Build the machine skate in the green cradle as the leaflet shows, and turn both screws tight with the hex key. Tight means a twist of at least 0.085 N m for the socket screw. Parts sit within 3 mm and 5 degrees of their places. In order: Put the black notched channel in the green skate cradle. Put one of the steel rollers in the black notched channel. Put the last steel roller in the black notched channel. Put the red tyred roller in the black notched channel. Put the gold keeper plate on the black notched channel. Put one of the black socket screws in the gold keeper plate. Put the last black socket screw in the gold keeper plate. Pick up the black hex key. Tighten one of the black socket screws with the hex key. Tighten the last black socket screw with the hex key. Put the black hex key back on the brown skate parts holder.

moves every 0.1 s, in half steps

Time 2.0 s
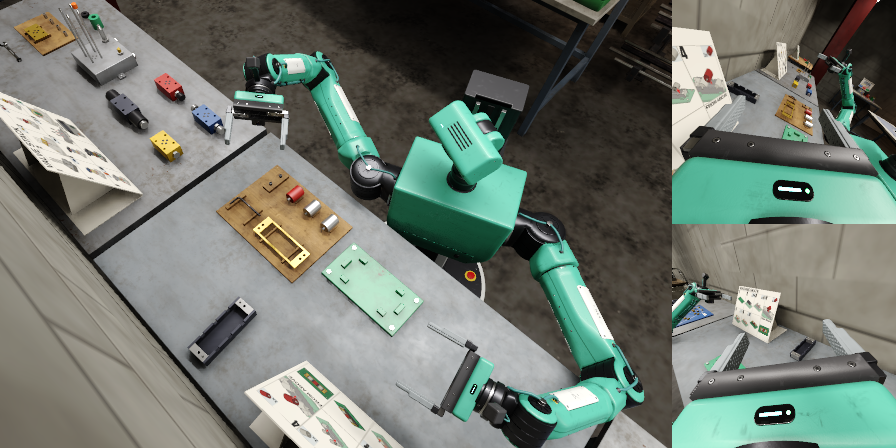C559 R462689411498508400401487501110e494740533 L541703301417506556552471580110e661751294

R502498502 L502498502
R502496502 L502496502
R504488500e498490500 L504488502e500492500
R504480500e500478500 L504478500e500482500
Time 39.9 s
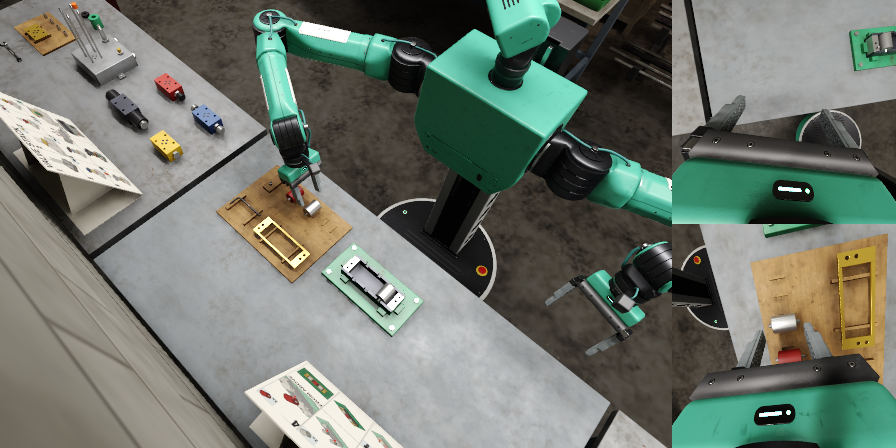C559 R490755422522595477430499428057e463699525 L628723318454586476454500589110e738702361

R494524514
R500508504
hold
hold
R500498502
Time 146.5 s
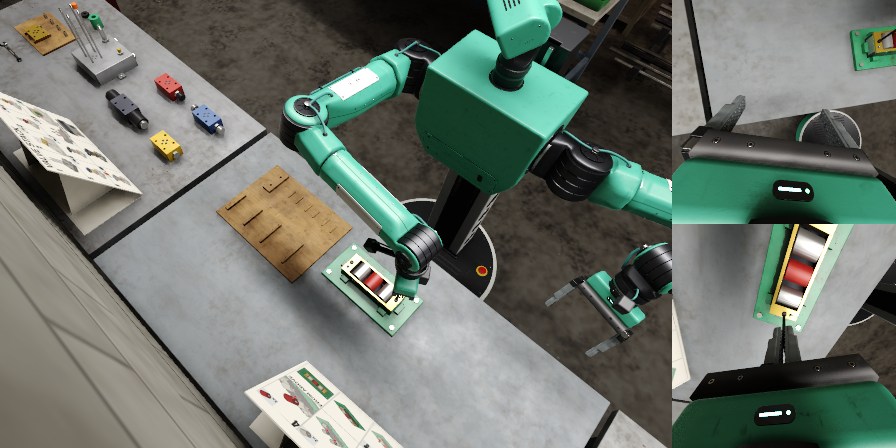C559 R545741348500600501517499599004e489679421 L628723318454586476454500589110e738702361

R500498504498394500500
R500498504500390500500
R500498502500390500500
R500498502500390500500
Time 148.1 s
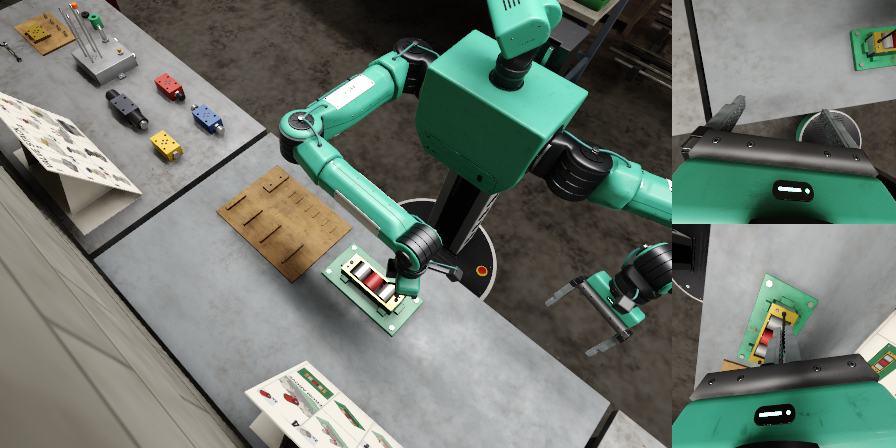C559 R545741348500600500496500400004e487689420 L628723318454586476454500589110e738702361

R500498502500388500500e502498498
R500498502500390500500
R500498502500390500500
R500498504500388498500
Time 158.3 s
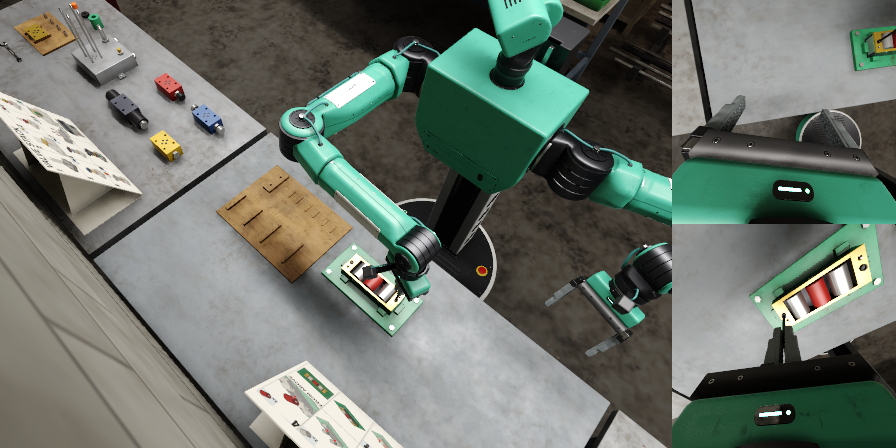C559 R545744348500600500470500595004e487687420 L628723318454586476454500589110e738701362

R500498502500610502500
R500496502500604500500
R500490502500566500500
R500484504500516500500
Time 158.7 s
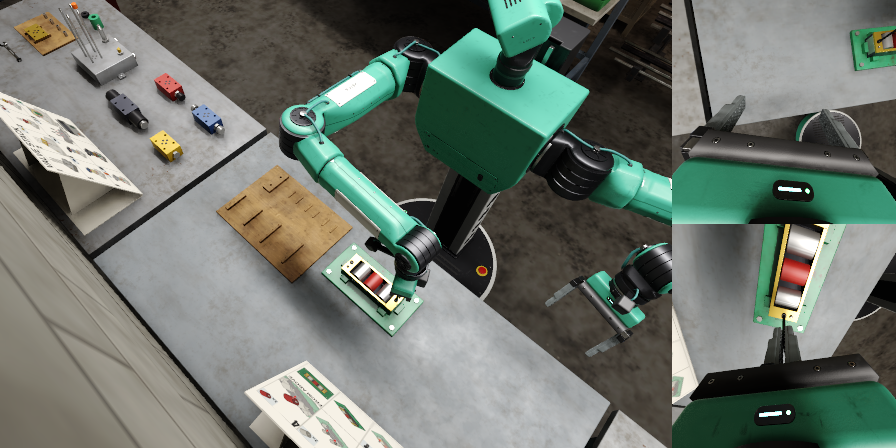C559 R545743348500600501537499593004e488686420 L628723318454586476454500589110e738701362

R500486504500458500500
R500494504500414500500
R500498502500394500500
R500498502498390500500
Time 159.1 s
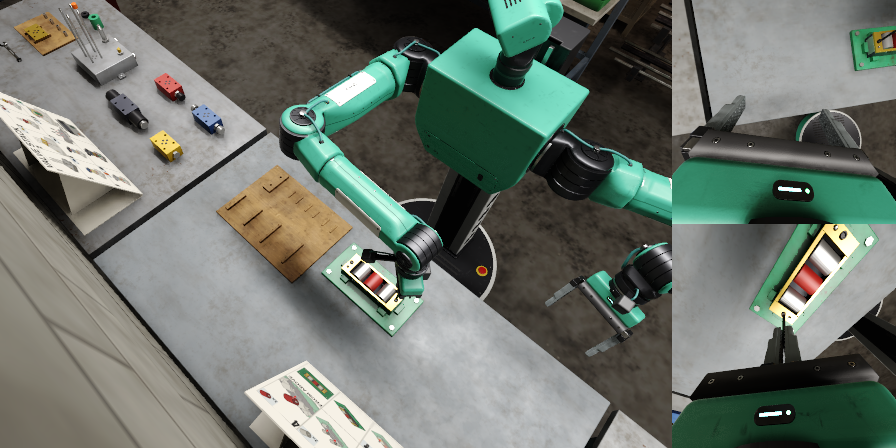C559 R545742348500600501486499599004e488686420 L628723318454586476454500589110e738701362

R500498502498390500500
R500498504500390500500
R500498504500390498500
R500498502500390498500
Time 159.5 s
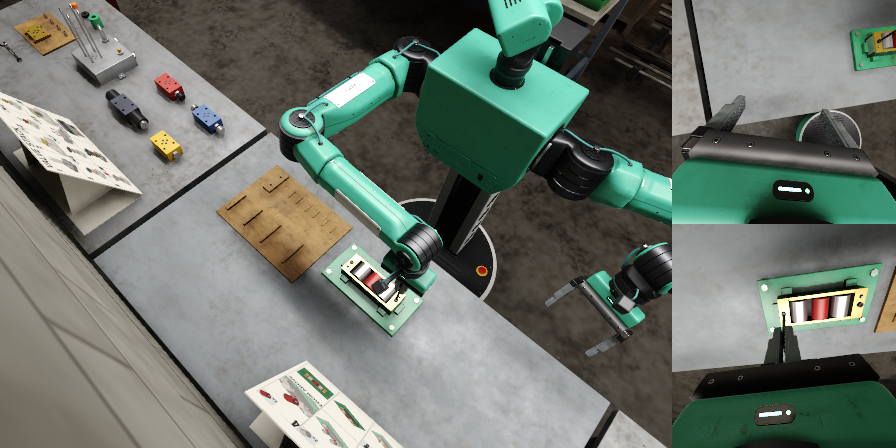C559 R545741348500600500418500558004e487688420 L628723318454586476454500589110e738701362

R500498502500390500500
R500498504500390500500
R500498504500390500500
R500498502498390500500
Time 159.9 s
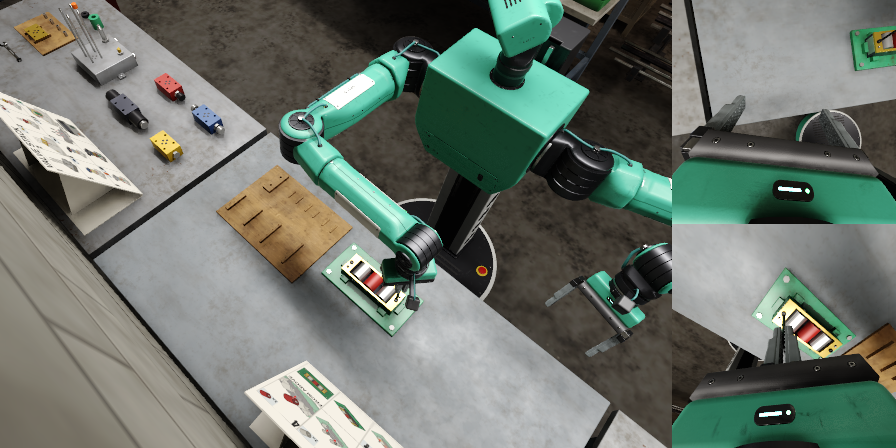C559 R545741348500600501402500481004e487689420 L628723318454586476454500589110e738701362

R500498502498390498500
R500498504500388498500
R500498504500388500500
R500498502500388500500
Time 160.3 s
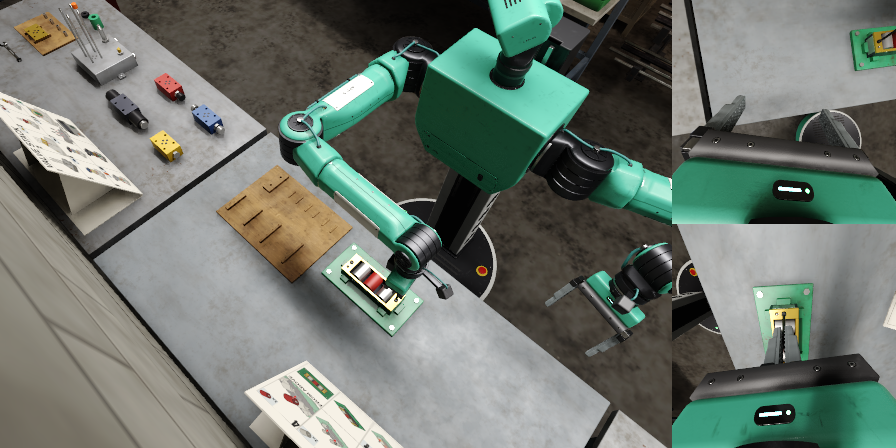C559 R545741348500600500447500415004e487691420 L628723318454586476454500589110e738701362

R500498502500390500500
R500498504500390500500
R500498504500390500500
R500498502500390500500
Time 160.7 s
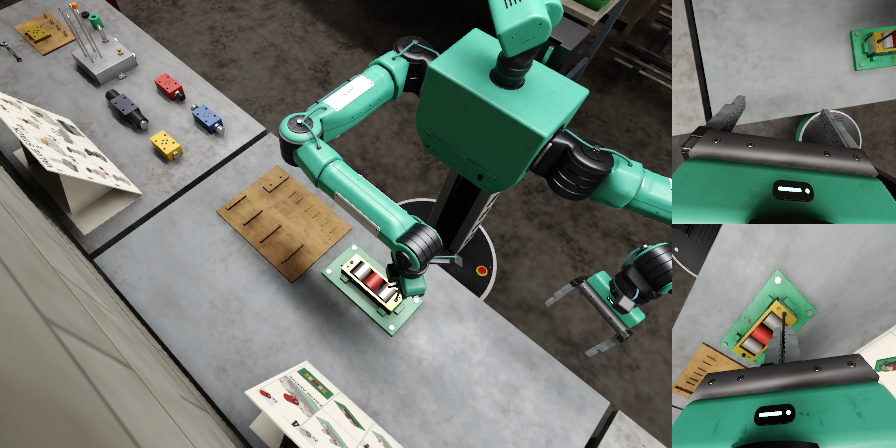C559 R545741348500600500526500403004e487692420 L628723318454586476454500589110e738701362

R500498502500390500500
R500498502500388500500
R500498504500388498500
R500498504500390498500
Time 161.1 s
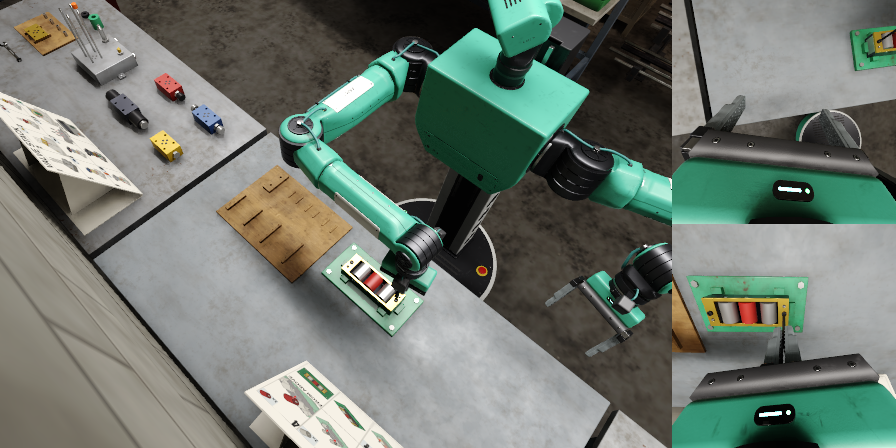C559 R545741348500600501588500453004e487693420 L628723318454586476454500589110e738701362

R500498504500390500500
R502500502500396500500
R502502502500434500500
R500504502498476500500
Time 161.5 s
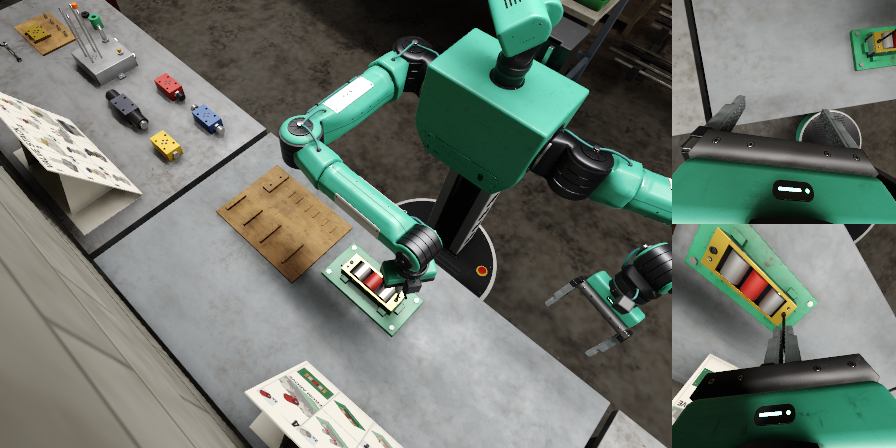C559 R545742348500600501598500519004e488693420 L628723318454586476454500589110e738701362

R498506504
R500510504500500500500
hold
hold
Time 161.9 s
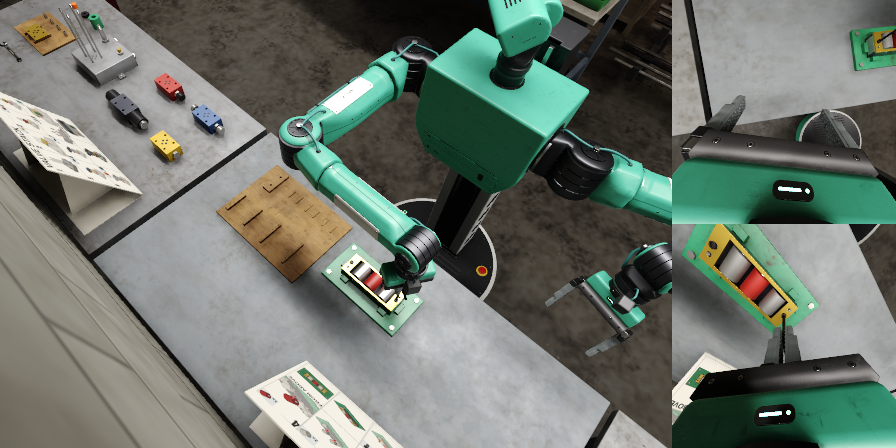C559 R545744348500600500598500521004e487694420 L628723318454586476454500589110e738701362

hold
R500500504500544500500
R500500504500588500500
R500500504500606500500
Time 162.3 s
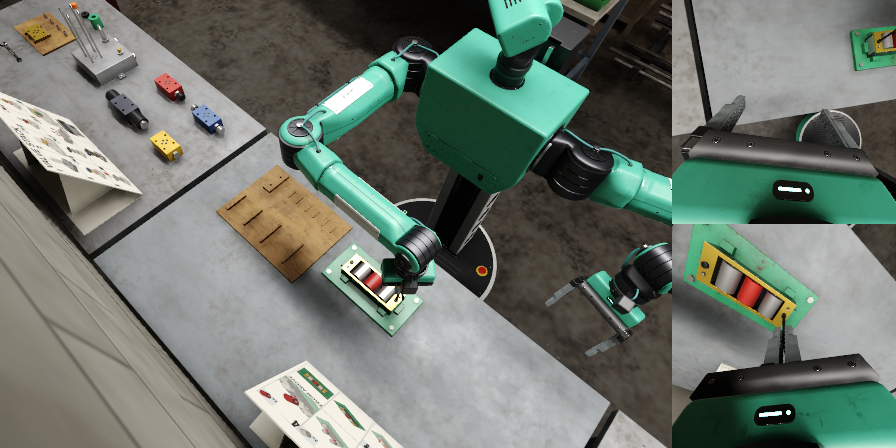C559 R545744348500600500600500490004e487694420 L628723318454586476454500589110e738701362

R500500502500606500500
R500500502500606500500
R500500504500606500500
R500500504500606500500
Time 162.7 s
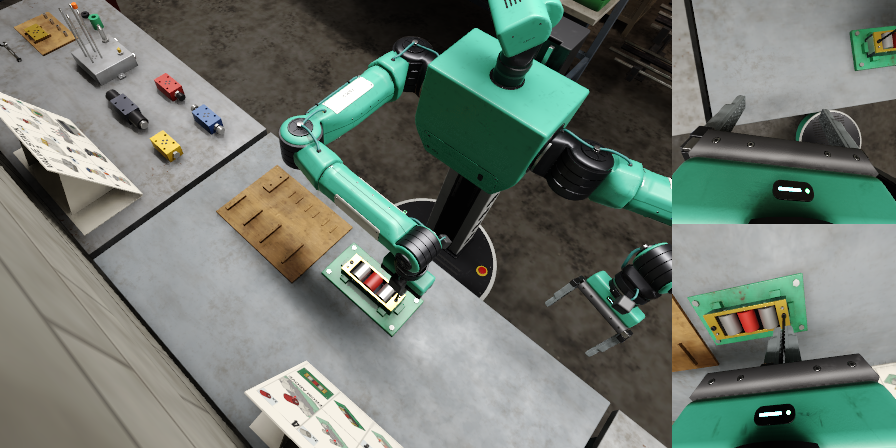C559 R545744348500600500564500423004e487694420 L628723318454586476454500589110e738701362

R500498504500606500500
R500498504500608500500
R500498504500608500500
R500498504500606500500
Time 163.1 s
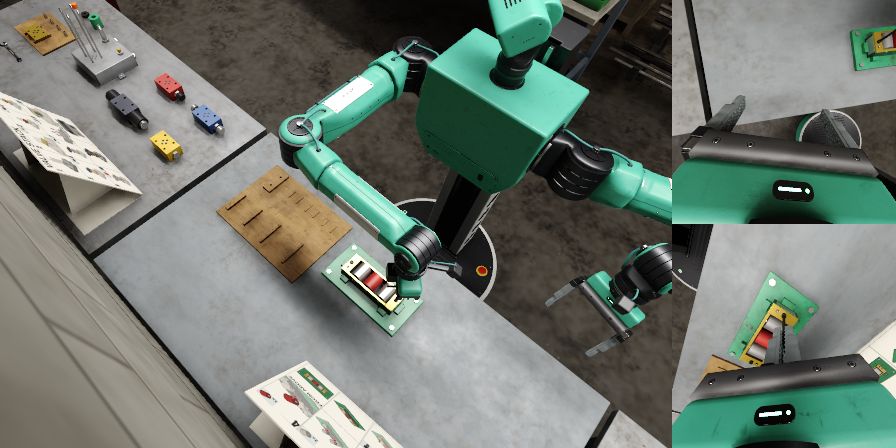C559 R545744348500600500490500401004e487693420 L628723318454586476454500589110e738701362

R500498502500606500500
R500498502500606500500
R500498502500606500500
R500498504500606500500
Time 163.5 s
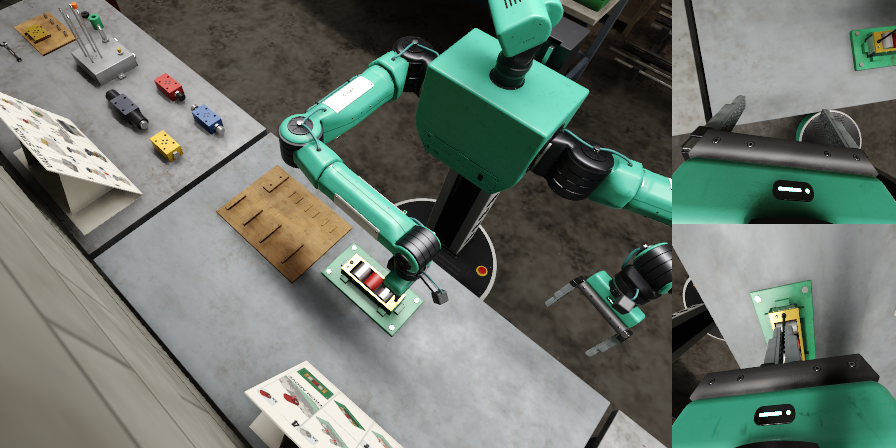C559 R545744348500600500423501437004e487693420 L628723318454586476454500589110e738701362

R500498504500606500500
R500498504500606502500
R500498502500608502500
R500498502500608500500
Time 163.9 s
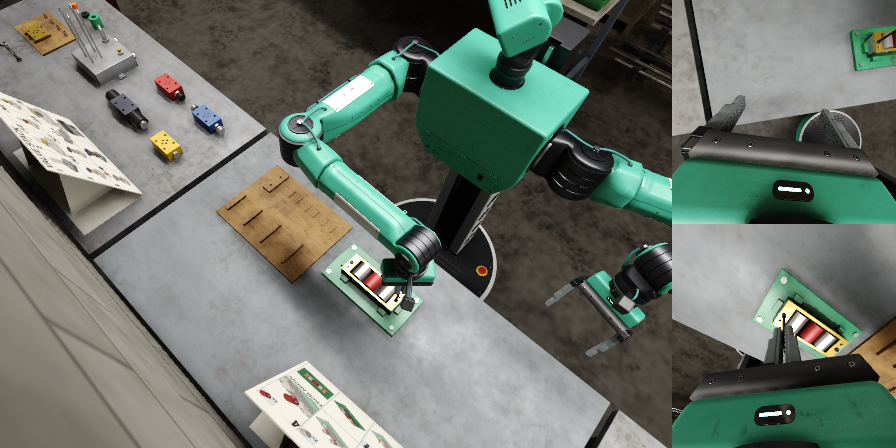C559 R545744348500600500401500510004e487692420 L628723318454586476454500589110e738701362

R500498502500606500500
R500498502500606500500
R500498502500606502500
R500498504500606502500
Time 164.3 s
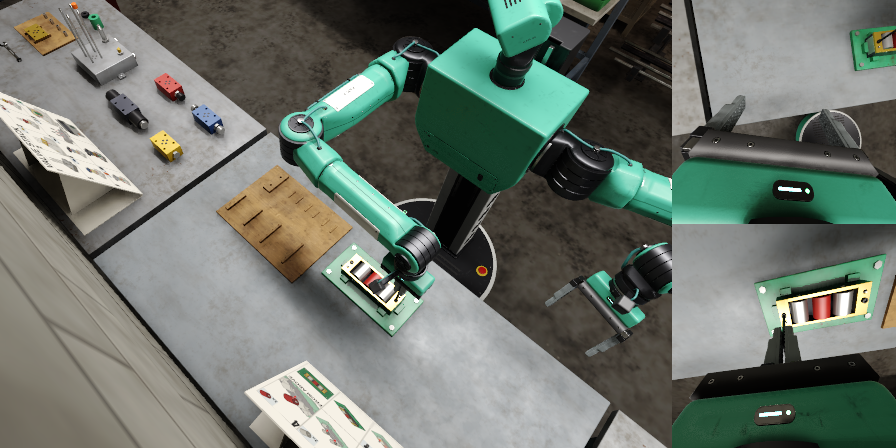C559 R545744348500600501437500578004e487691420 L628723318454586476454500589110e738701362

R500498504500604500500
R500498504500586500500
R500498502500566500500
R500498502500556502500
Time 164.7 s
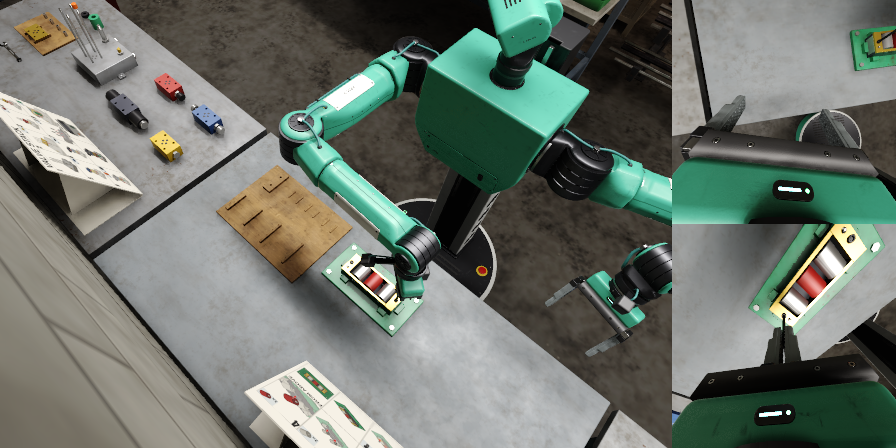C559 R545744348500600501495499600004e487690420 L628723318454586476454500589110e738701362

R500498502500556502500
R500498504500556500500
R500498504500554500500
R500498504500534500500
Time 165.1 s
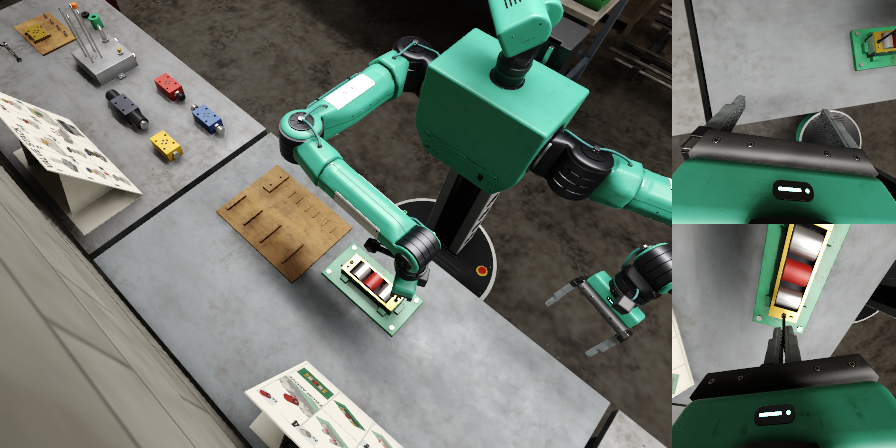C559 R545744348500600500535500594004e487689420 L628723318454586476454500589110e738701362

R500498502500514500500
hold
hold
R500498502500482500500
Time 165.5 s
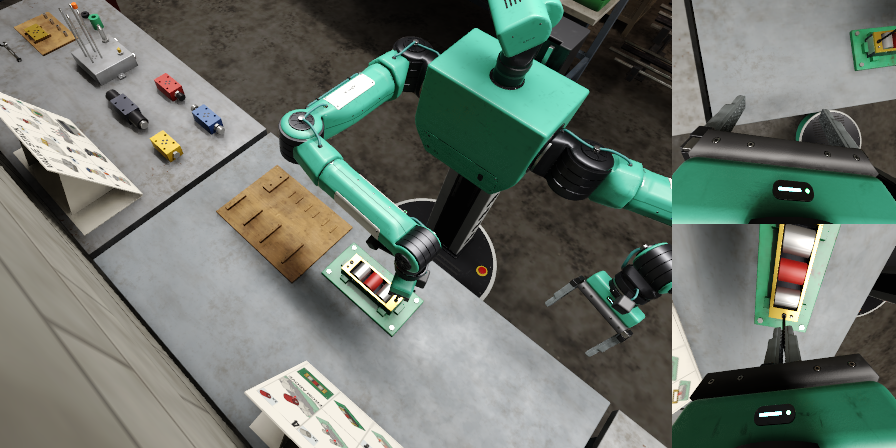C559 R545744348500600500540500592004e487689420 L628723318454586476454500589110e738701362

R500498504500464500531
R500498504500472500500
hold
hold
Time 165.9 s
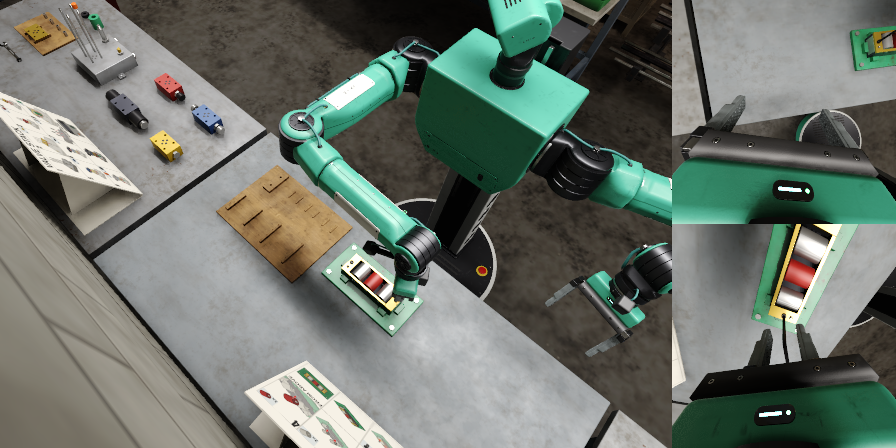C559 R545744348500600501524499597035e487690420 L628723318454586476454500589110e738701362

R500494502
R500476502
R500456504500496500500
R500452504500480500500
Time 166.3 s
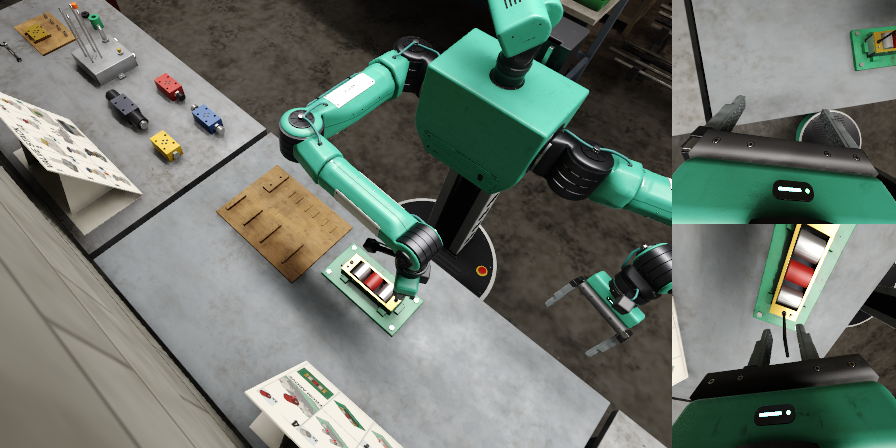C559 R545739348500600501523499597035e487687420 L628723318454586476454500589110e738701362

R502458504500460500500
R502474502500428500500
R500486502498402500500
R500494502498392500500
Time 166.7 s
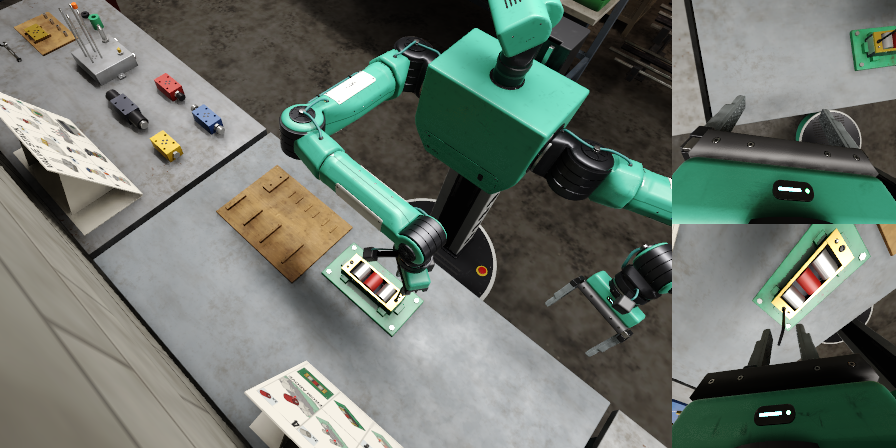C559 R545733348500600500474500597035e488685420 L628723318454586476454500589110e738701362

R498494504500390500500
R500494504500388500500
R500494504500388500500
R500494504500388500500
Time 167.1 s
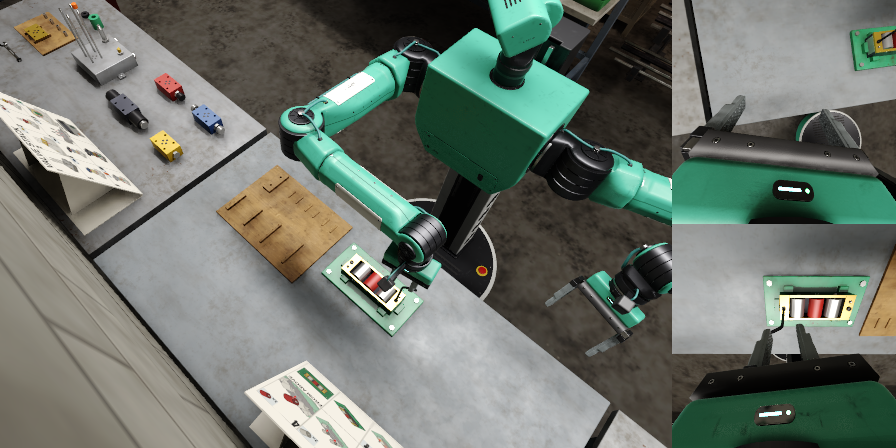C559 R545732348500600500412500547035e488686420 L628723318454586476454500589110e738701362

R500494502500388500500
R500494502500388498500
R500494504500388498500
R500494504498388500500
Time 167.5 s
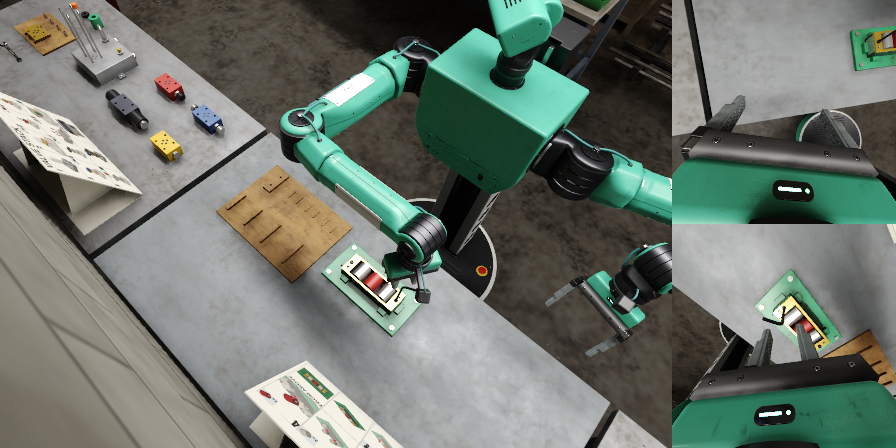C559 R545732348500600501406501467035e488688420 L628723318454586476454500589110e738701362

R500494504498390500500
R502496504500390500500
R502496504498390502500
R502496506492400506500
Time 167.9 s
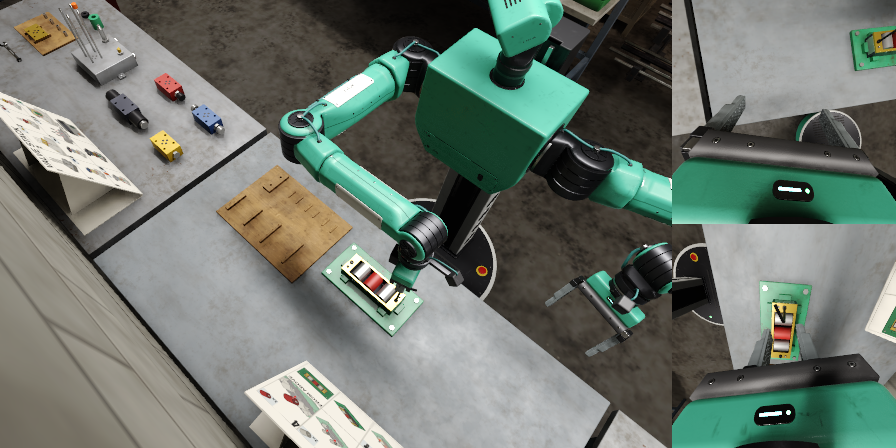C559 R545731348500600500460499409035e488689420 L628723318454586476454500589110e738701362

R502496510484412510500
R504500512480422514500
R506502516478426518500
R506502516478426522500
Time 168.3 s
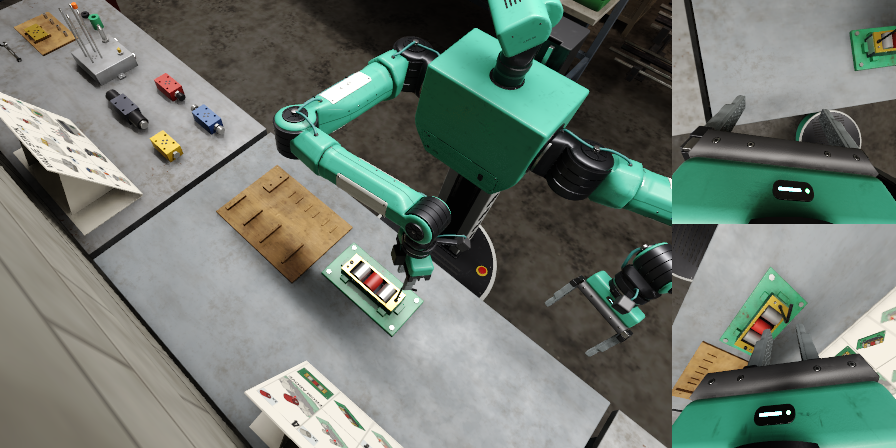C559 R546731350495599484520485403035e484688424 L628723318454586476454500589110e738701362

R506500514479428526500
R506502514479430530500
R506502516481430534500
R506502516483432536500
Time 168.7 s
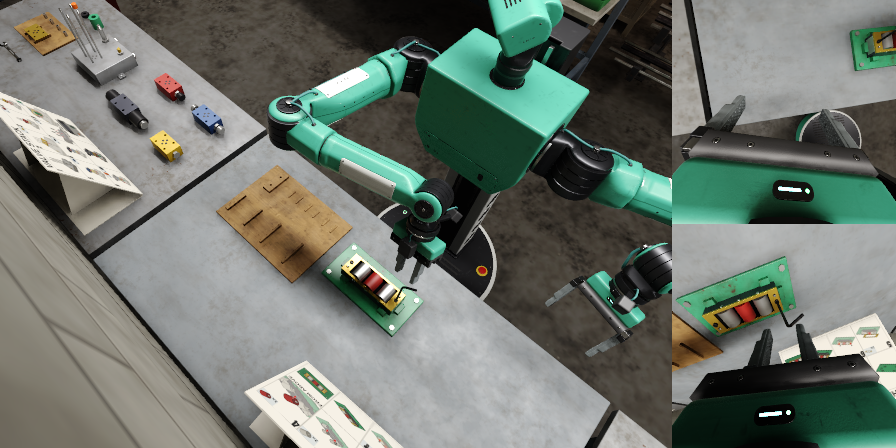C559 R547732353488593464569482430035e480686428 L628723318454586476454500589110e738701362

R506502516485434540500
R504502512485438542500
R504504506487444540500
R500516496493464526500
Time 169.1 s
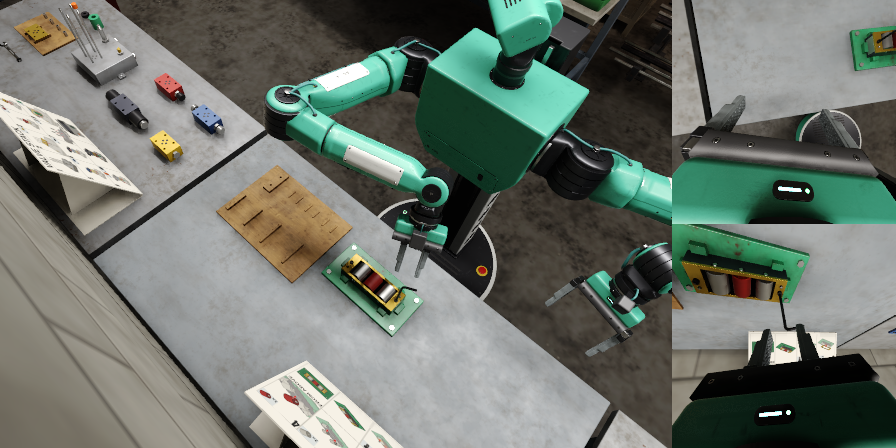C559 R548733355482583447596502471035e479681431 L628723318454586476454500589110e738701362

R494528490498486510500
R494522492
hold
R502498504
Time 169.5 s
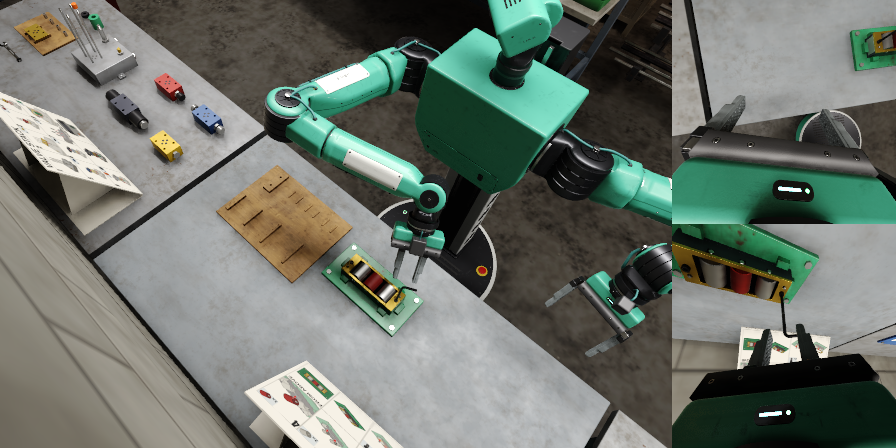C559 R547737353482582445597506477035e479683431 L628723318454586476454500589110e738701362

R502498504
R500500502500500500488
R496510496
R494520490500500498500
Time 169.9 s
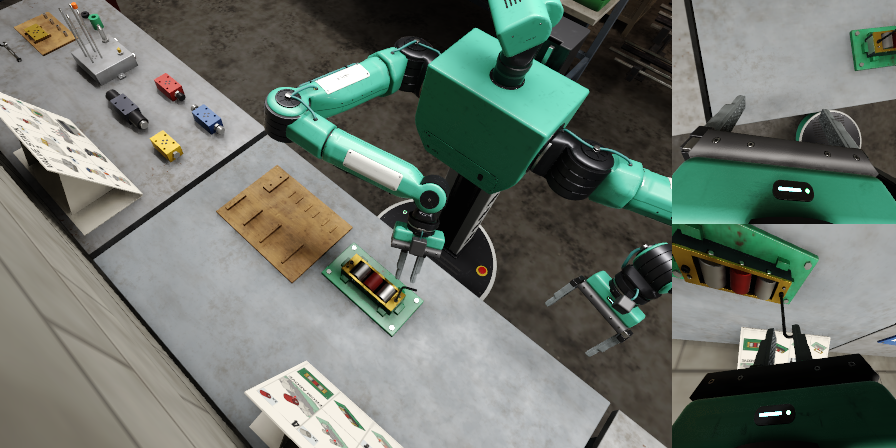C559 R547738352482582446597506477023e479683431 L628723318454586476454500589110e738701362

R494526486500500496500
R494528484498502496500
R494524486
R496518490
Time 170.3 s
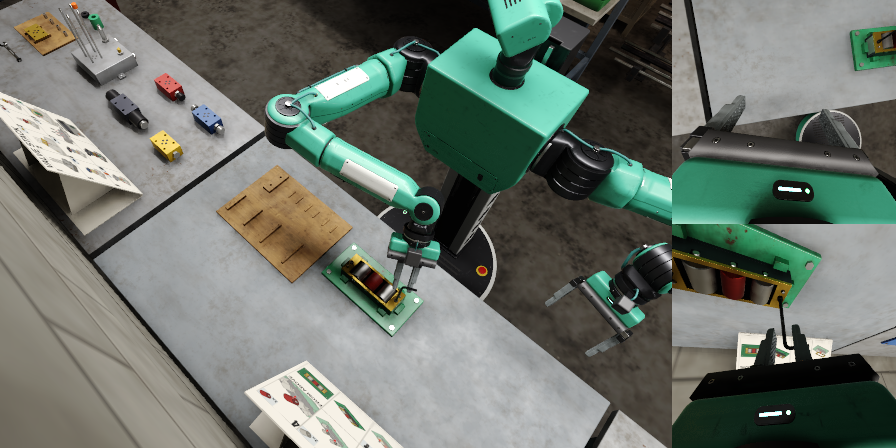C559 R546744349484582445597503476023e479688430 L628723318454586476454500589110e738701362

R498510496
hold
hold
R498496504500500500476
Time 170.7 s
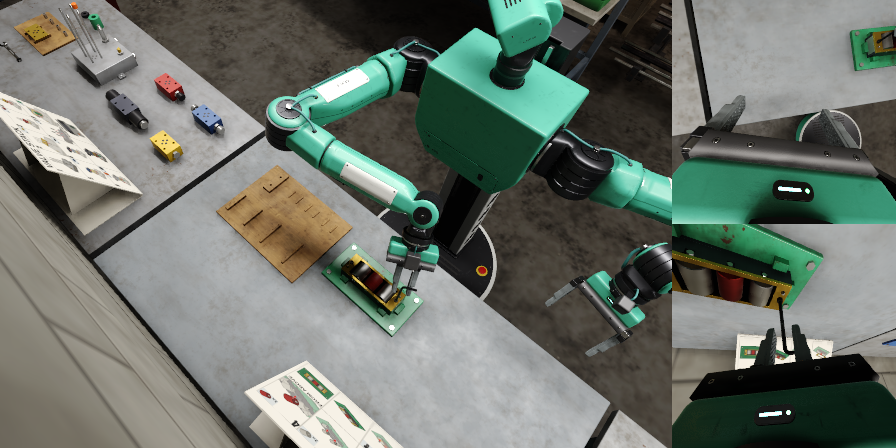C559 R546745348483582445597503476023e479689429 L628723318454586476454500589110e738701362

R498498502
R500498502
hold
hold
hold
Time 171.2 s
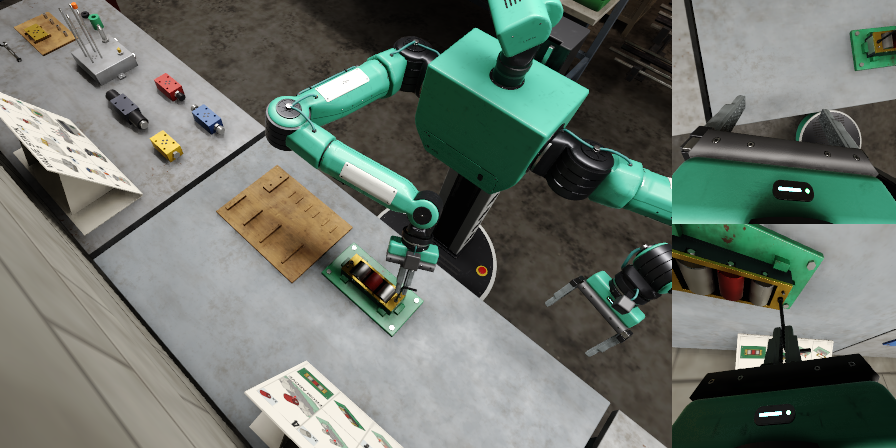C559 R546745348483582445597504476005e479688429 L628723318454586476454500589110e738701362

R500484502500500498500
R502468502498502494500
R500462504496510486500
R496464508494518478500
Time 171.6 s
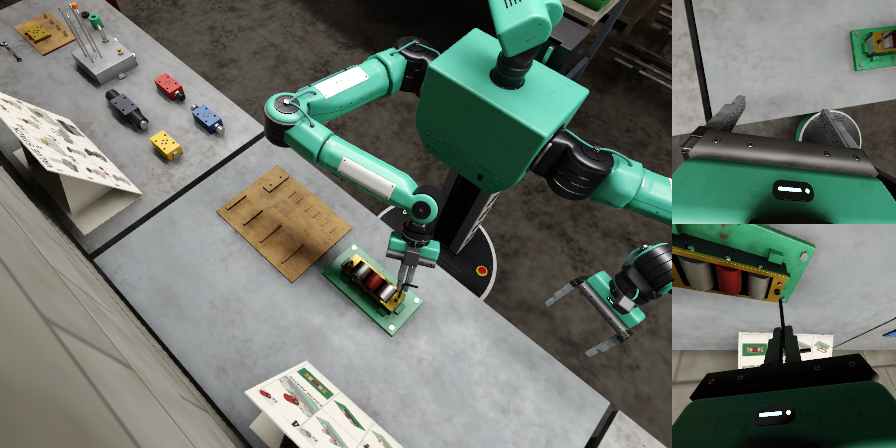C559 R546739348487583445596496471005e478687431 L628723318454586476454500589110e738701362

R484476516493522472500
R469488525493522470500
R453498541493522470500
R439504551495522470500
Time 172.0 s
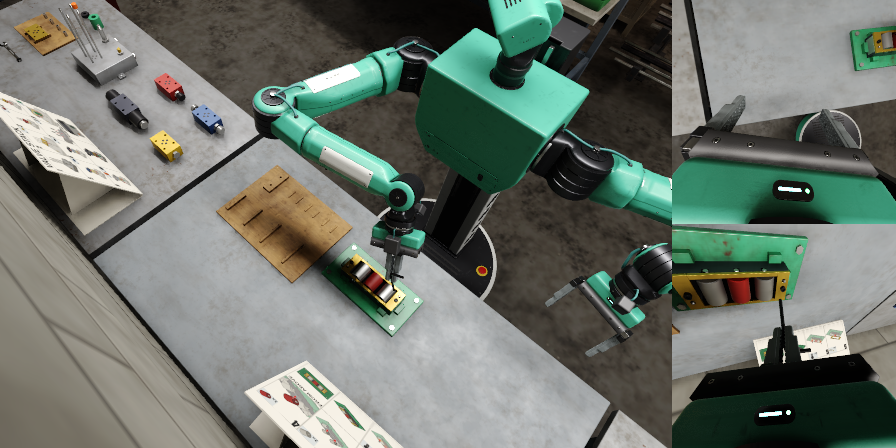C559 R538737354495582443586474457005e471692442 L628723318454586476454500589110e738701362

R433508555495522470500
R433510553497522470500
R437510549497522472500
R441512547499522470500
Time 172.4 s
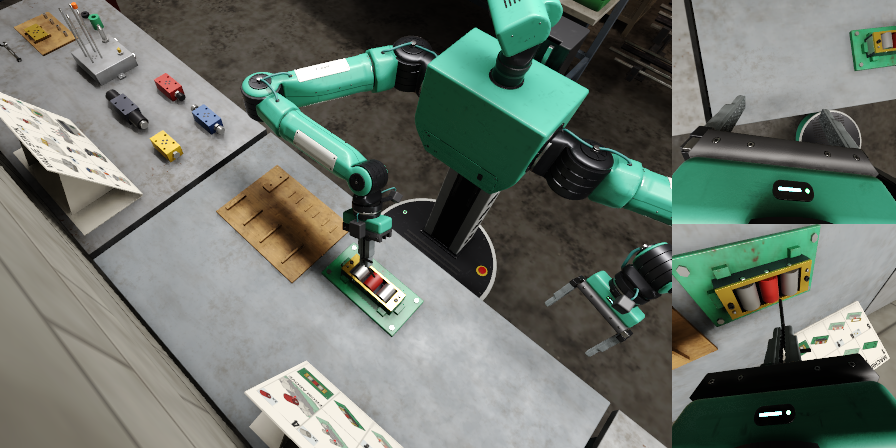C559 R524740364504581441570456444005e462700463 L628723318454586476454500589110e738701362

R445510547499522470500
R445510547499522470500
R443510545501520470500
R443510545501520468500
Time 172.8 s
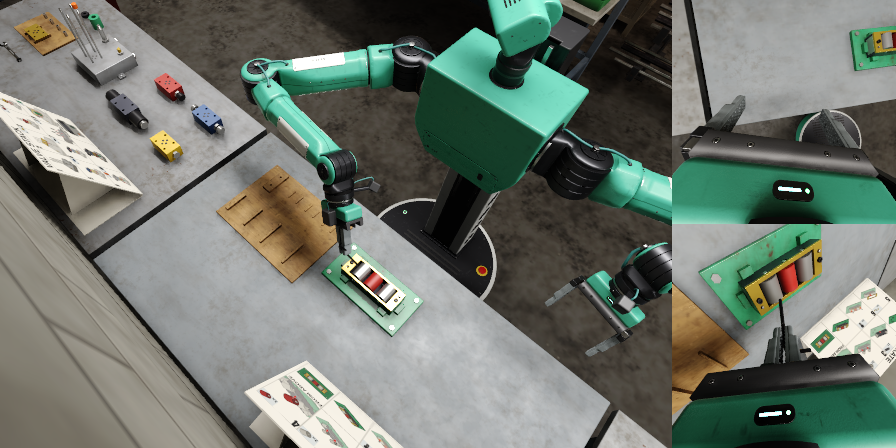C559 R512742373513579440549442435005e458706483 L628723318454586476454500589110e738701362

R445510545501522468500
R445510545503522468500
R445510545505520470500
R443510545505520470500
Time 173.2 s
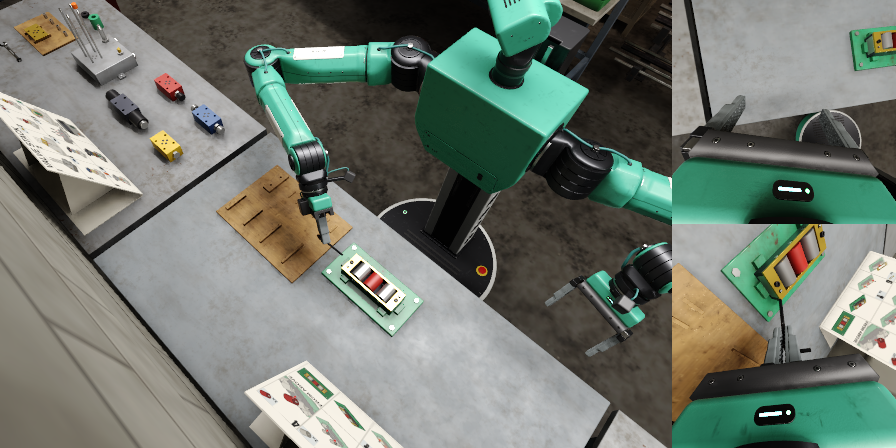C559 R500745383521577439524436427005e459709501 L628723318454586476454500589110e738701362

R443510547505520468500
R445510547505520468500
R447510545507520468500e513496558
R445510545507518468500
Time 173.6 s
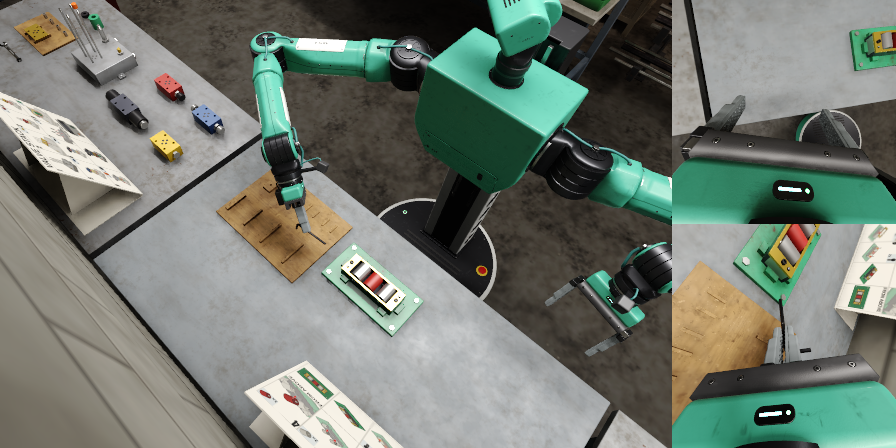C559 R488747392530573439497437422005e462710516 L628723318454586476454500589110e738701362

R445508545509518470500
R445510545509518468500
R445508545509518468500
R445510547511518468500
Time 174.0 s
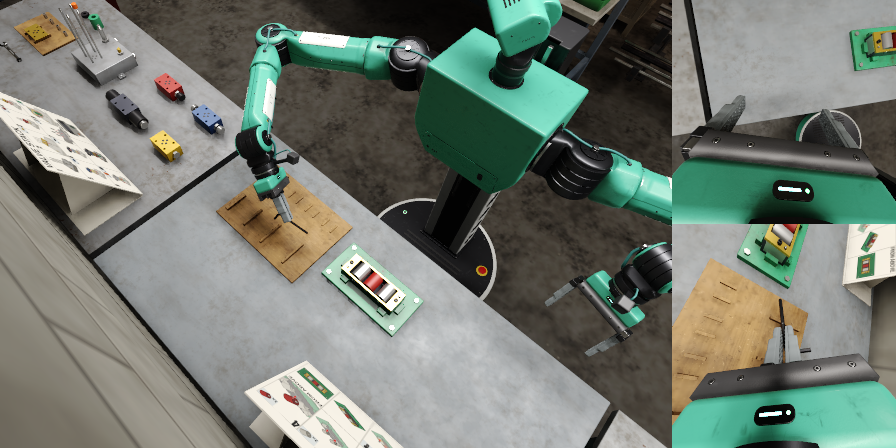C559 R476749401538570439472446420005e464710525 L628723318454586476454500589110e738701362

R447510547511518470500
R447508545511518470500
R445508545513516468500
R445510545515516468500
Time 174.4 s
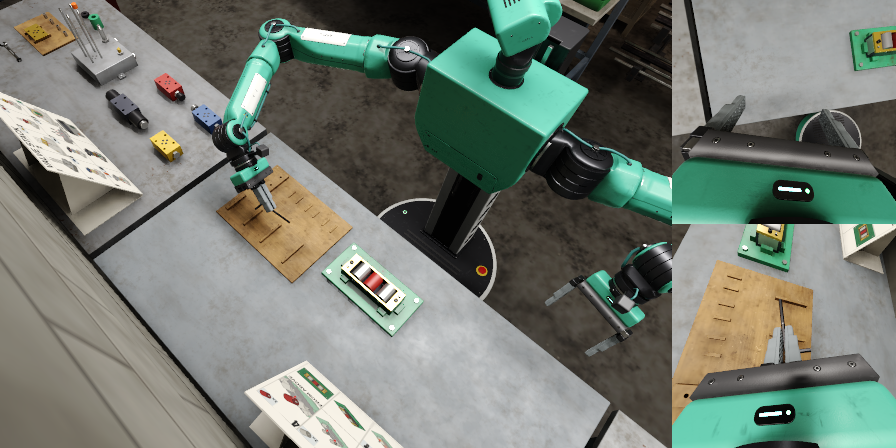C559 R464751410546565440451463421005e467710531 L628723318454586476454500589110e738701362

R445510545515516470500
R445510547515516470500e500496502
R443514547515516470500e500500500
R445518545515514470500e498506494
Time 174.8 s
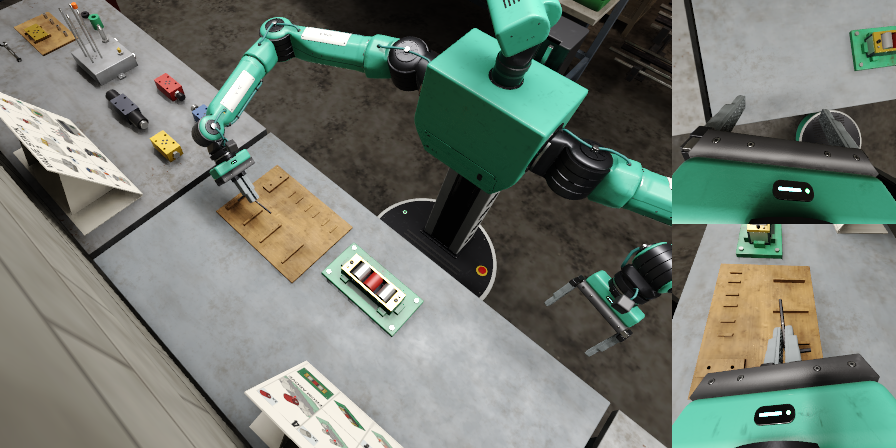C559 R451754420553561441436484425005e467710532 L628723318454586476454500589110e738702362

R457524537515512472500e494508486
R467528527515512476500
R480536518508508486500
R490538512
